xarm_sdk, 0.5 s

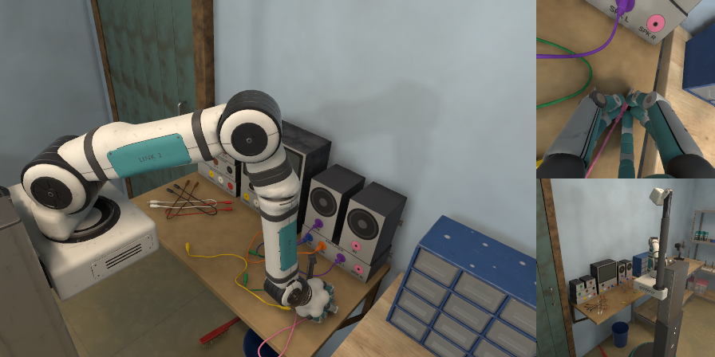R 512 -348 23, 67 -14 -73, -41 -89 -21, 15, tips 0 -16 147, 15 -5 147, 9 13 147, -6 14 146, -13 -7 146. Base. Camera -96 -623 853, 63 55 -55, 69 -72 7
arm.set_servo_cartesian([511.9, -348.1, 23.4, -164.1, -40.5, -35.4])
arm.set_gripper_position(83)
arm.move_thumb(0.0, -16.0, 146.9)
arm.move_index(14.7, -5.2, 146.9)
arm.move_middle(9.4, 12.9, 146.7)
arm.move_ring(-6.0, 13.9, 146.2)
arm.move_little(-12.7, -7.1, 146.1)
base.move(0.0, 0.0, 0.0)

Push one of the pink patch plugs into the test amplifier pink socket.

arm.set_servo_cartesian([511.5, -347.7, 14.6, -164.1, -40.4, -35.5])
arm.set_gripper_position(97)
arm.move_thumb(0.0, -16.4, 146.9)
arm.move_index(14.6, -5.2, 146.9)
arm.move_middle(9.4, 12.8, 146.7)
arm.move_ring(-14.7, 12.7, 148.4)
arm.move_little(-20.1, -1.0, 148.2)
base.move(0.1, 0.0, 0.0)
